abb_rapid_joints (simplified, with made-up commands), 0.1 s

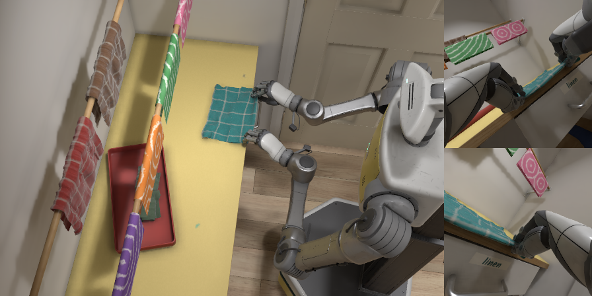R joints -14 33 -24 103 -78 -41 108, 522 -351 771, 74 -21 -64, 62 -18 77, 0, tips 17 41 135, 25 56 136, 7 56 136, -12 52 131. L joints 28 10 -85 86 -64 -67 102, 495 -165 770, 72 -26 -64, -60 22 -77, 0, tips 18 -43 133, 26 -58 136, 6 -61 135, -11 -60 132. Torso joints 701. Base. Camera 349 765 2441, 13 -46 -88, -96 -27 0
T_ROB_R: MoveAbsJ [-14.4,33.4,-24.4,103.1,-78.0,-41.1,108.4], v10, fine, tool0;
T_ROB_R: g_MoveTo 0.0;
T_ROB_R: Set_thumb [16.8,41.0,135.4];
T_ROB_R: Set_index [25.3,56.3,136.4];
T_ROB_R: Set_middle [7.0,55.6,136.3];
T_ROB_R: Set_ring [-11.5,51.9,131.2];
T_ROB_L: MoveAbsJ [27.7,9.5,-84.9,85.5,-64.0,-66.9,101.9], v10, fine, tool0;
T_ROB_L: g_MoveTo 0.0;
T_ROB_L: Set_thumb [17.5,-43.5,132.8];
T_ROB_L: Set_index [26.2,-57.7,136.4];
T_ROB_L: Set_middle [6.5,-61.1,134.7];
T_ROB_L: Set_ring [-11.5,-59.6,131.7];
Set_torso [701.3];
Set_base [0.0,0.0,0.0];

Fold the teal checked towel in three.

T_ROB_R: MoveAbsJ [-14.3,33.4,-24.4,102.9,-77.9,-41.1,108.4], v20, fine, tool0;
T_ROB_R: Set_thumb [20.6,73.8,120.6];
T_ROB_R: Set_index [20.4,35.6,127.5];
T_ROB_R: Set_middle [6.0,45.7,131.6];
T_ROB_R: Set_ring [-11.5,51.6,131.1];
T_ROB_L: MoveAbsJ [27.7,9.7,-84.9,85.9,-63.9,-66.9,101.7], v20, fine, tool0;
T_ROB_L: g_MoveTo 35.6;
T_ROB_L: Set_thumb [14.3,-24.0,134.0];
T_ROB_L: Set_index [25.2,-77.5,135.1];
T_ROB_L: Set_middle [6.4,-76.6,134.9];
T_ROB_L: Set_ring [-11.5,-75.0,131.5];
Set_base [0.1,0.0,0.0];
